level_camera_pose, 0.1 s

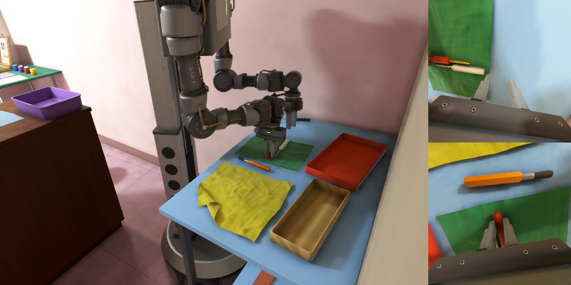R 194 600 945, -3 100 -5, -83 0 56, 16. L 321 557 1112, -1 99 -16, 67 12 73, 36. Base. Camera 623, -3 49 87, 100 7 0
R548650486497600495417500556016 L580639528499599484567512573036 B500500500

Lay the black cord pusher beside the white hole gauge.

R548651486497600495417500556031 L583639534496599487592509539036
